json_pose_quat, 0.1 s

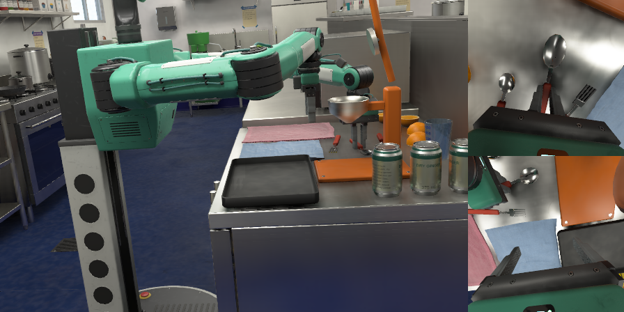R 576 -57 138, 0 0 -100, 0 -100 0, 110. L 727 37 14, 0 0 -100, -99 -13 0, 15. Base. Camera 490 -1461 408, -10 96 -26, 99 8 -8
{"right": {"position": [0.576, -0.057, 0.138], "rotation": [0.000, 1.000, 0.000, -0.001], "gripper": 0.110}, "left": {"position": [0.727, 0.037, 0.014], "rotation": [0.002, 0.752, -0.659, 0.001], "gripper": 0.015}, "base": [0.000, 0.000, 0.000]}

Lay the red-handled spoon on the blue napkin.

{"right": {"position": [0.576, -0.057, 0.137]}, "left": {"position": [0.728, 0.038, 0.026], "gripper": 0.000}}
